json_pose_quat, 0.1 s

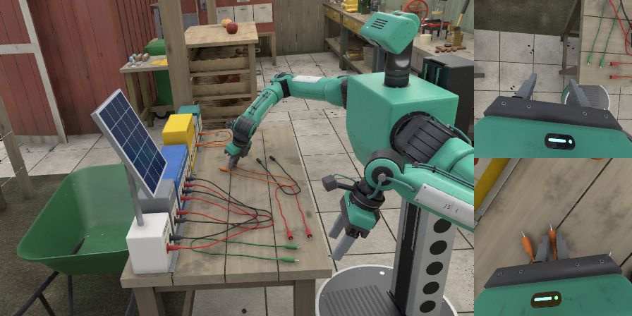R 552 -369 855, 26 -33 -91, -77 -64 1, 14. L 396 449 1034, 41 -10 -91, -25 -97 0, 66. Base. Camera 661 1137 1610, -8 -90 -44, -99 12 -8
{"right": {"position": [0.552, -0.369, 0.855], "rotation": [0.097, 0.883, -0.416, 0.195], "gripper": 0.014}, "left": {"position": [0.396, 0.449, 1.034], "rotation": [0.027, 0.968, -0.123, 0.216], "gripper": 0.066}, "base": [0.000, 0.000, 0.000]}

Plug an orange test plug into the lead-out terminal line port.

{"right": {"position": [0.552, -0.369, 0.854], "rotation": [0.096, 0.884, -0.415, 0.194], "gripper": 0.000}, "left": {"position": [0.397, 0.448, 1.034], "rotation": [0.027, 0.968, -0.123, 0.215]}}
